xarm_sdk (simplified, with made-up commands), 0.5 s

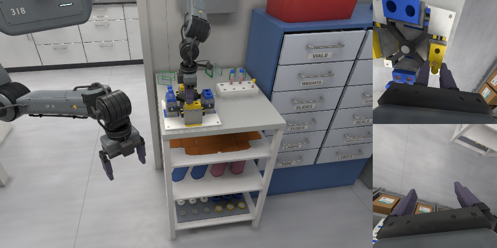R 463 14 132, 0 0 -100, 0 100 0, 94. L 271 403 133, 0 0 -100, 87 -49 0, 28. Base. Camera 1000 -174 679, -64 49 -59, 62 79 -1
right.set_servo_cartesian([463.1, 14.2, 132.0, -180.0, 0.0, -180.0])
right.set_gripper_position(850)
left.set_servo_cartesian([270.7, 402.5, 132.7, 180.0, 0.2, 60.9])
left.set_gripper_position(249)
base.move(0.0, 0.0, 0.0)

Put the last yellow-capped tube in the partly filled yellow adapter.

right.set_servo_cartesian([462.8, 14.3, 132.3, -180.0, 0.0, -180.0])
left.set_servo_cartesian([270.6, 401.9, 165.7, 179.9, 0.2, 60.8])
base.move(0.1, 0.0, 0.0)
